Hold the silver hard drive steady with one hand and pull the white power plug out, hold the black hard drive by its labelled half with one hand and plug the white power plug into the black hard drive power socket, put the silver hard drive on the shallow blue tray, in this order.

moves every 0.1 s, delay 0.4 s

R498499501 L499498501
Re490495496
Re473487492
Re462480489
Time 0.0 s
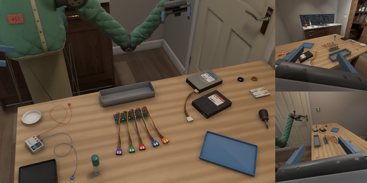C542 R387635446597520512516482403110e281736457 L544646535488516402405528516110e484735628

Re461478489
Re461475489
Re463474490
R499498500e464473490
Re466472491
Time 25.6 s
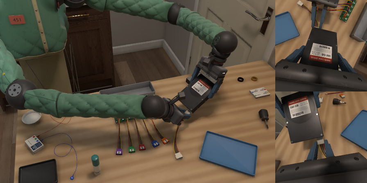C542 R551701436567562541552501414022e388670437 L566685457468593480448500585102e550661587

R506489510 L490505499
R507489510 L490506498
R507488510 L490506498501504503500
R507488510502499496500
R508488510
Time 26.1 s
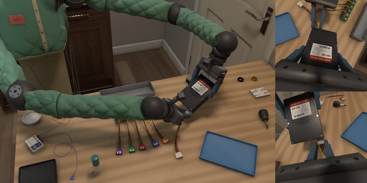C542 R551700437569559543552501415022e388672437 L566685457468592480448500585102e550661587

R508488511 L489507497
R508487511
hold
R504490508501500499500 L492505499501503502500
R501494505500500501500 L495501500501501501500
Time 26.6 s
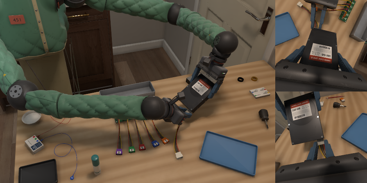C542 R552700437569558543552501415022e388672438 L566685457467592480448500586102e550661587

R499497502500500501500 L498498501501500499500
R497500500499500501500 L501496501500499498500
R497500499
L501495502500498499500
hold
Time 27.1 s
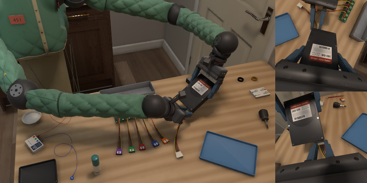C542 R553699437569559542552501414022e389671438 L566685456466592480449500586102e550661587

hold
hold
R497499499499500501514
hold
hold
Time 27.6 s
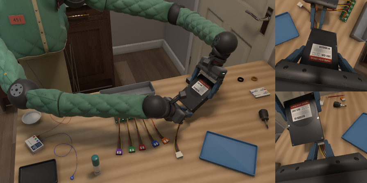C542 R553699437568559543552501415022e389671438 L566686456467592480448500586102e550661587

hold
R495494499
R491488496
R482480493500502499500 L501498501498500502500
R471475491501504499500 L504501503497500504500
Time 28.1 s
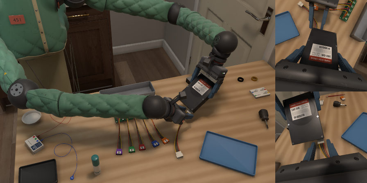C542 R552700437568560543552502415036e389671438 L566685457468593480447500585102e550661587

R460476492500506500500 L509506505496500506500
R452481495500509500500e456505473 L515512507494500509500
R448485497500511500500e451506474 L519517509492501513500e495520497
R449487498500511500500 L522519510491501514500
R448487497499511500500 L523521510491500514500
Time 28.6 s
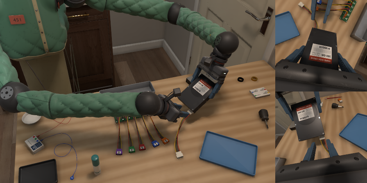C542 R545693434570559540549501413036e381670430 L567686457466592478447500585102e550661588

R448487497500511500500 L522520510491500514500
R450487497500510501500 L520518509491500514500
R451488497500510501500 L518517509491500514500
R460490498500508500500 L513517507493500510500
R471493499500506500500 L509520505497500505500
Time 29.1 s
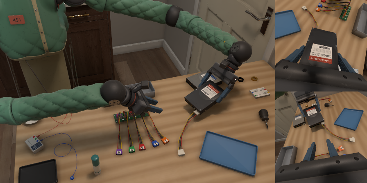C542 R521686432576560527533500406036e350669414 L577696461448579468448501585102e548667591

R484495500500503500500 L504516503
L501509501
L499503501
R499498501
hold
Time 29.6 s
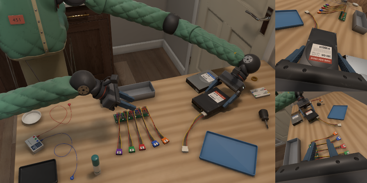C542 R496680430579560511514500401036e328667407 L587709465432560458448501585102e545677587

hold
hold
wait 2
R500499502
L499498501
R499498501
